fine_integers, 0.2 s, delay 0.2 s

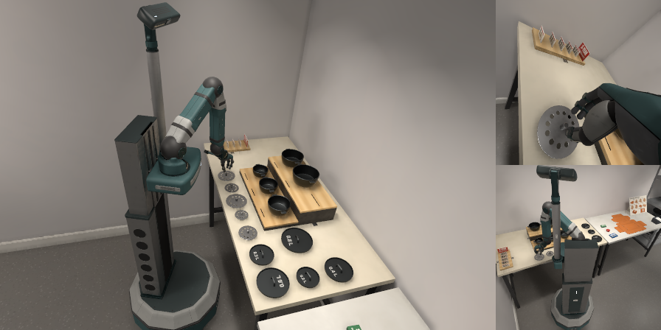R 247 382 63, 0 0 -100, 47 88 0, 25, tips 14 27 124, 24 67 125, 6 67 125. Base. Camera 463 -1120 1151, -5 82 -57, 99 11 7
24657,38173,6306,7583,30463,37,2548,1449,2670,12397,2396,6689,12501,607,6745,12522,0,0,0

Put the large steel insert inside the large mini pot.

24564,38320,4176,7628,30456,25,2516,1453,2649,12400,2394,6695,12499,605,6751,12519,-1,0,1
